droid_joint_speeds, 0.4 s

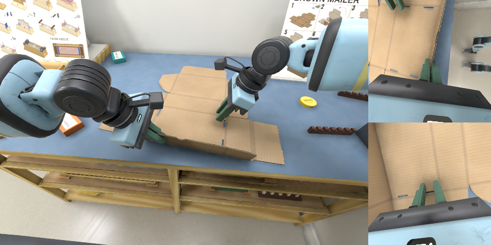R joints 138 29 -114 92 117 -56 -32, 556 -77 915, 4 37 -93, 100 -10 0, 21. L joints 112 47 -79 128 81 -69 -21, 442 89 929, 21 -45 -87, -95 13 -29, 3. Torso joints 368. Base. Camera 205 7 1267, 66 5 -75, 8 -100 0

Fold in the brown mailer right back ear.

[0.00, 0.39, 0.14, -0.21, 0.19, -0.24, -0.46, 1.00, 0.04, -0.16, 0.04, -0.43, 0.55, -0.22, -0.23, 1.00, 0.002, 0.000, 0.000, 0.000]
